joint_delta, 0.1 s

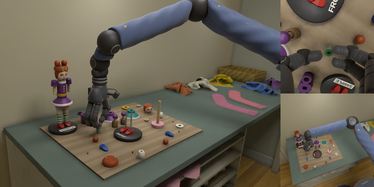R joints 116 2 -124 79 -62 31 71, 859 99 45, 1 0 -100, -10 99 0, 19, tips 0 -21 158, 15 20 160, -15 21 160. Torso joints 512. Camera 290 885 488, 42 -86 -30, -89 -46 6

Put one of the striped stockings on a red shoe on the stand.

R488501500502505487503501t500500500i500500500m500500500
